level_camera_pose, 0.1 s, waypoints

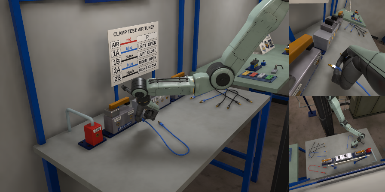R -24 629 1195, -29 95 12, 69 12 71, 1, tips 22 41 129, 25 67 131, 8 55 75, -13 52 67. Base. Camera 689, -1 38 92, 100 2 0
R494657549471595512569512571001t500500500i500500500m500500500r500500500 B500500500

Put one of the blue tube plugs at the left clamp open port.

R493658549472596510568512572000t502508496i501494497m500499501r500499500
